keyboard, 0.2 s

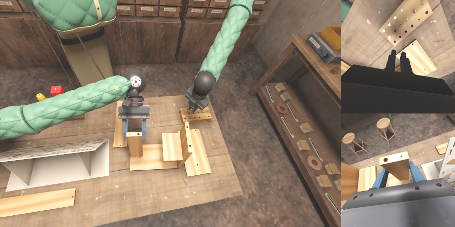R -59 609 251, 6 64 -77, -100 0 -8, 56. L 208 709 463, 0 100 0, 71 0 -70, 14. Base. Camera 868, 11 85 51, 99 -13 0

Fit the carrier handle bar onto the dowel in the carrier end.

R> a1 f9 s1 x10 L> x1
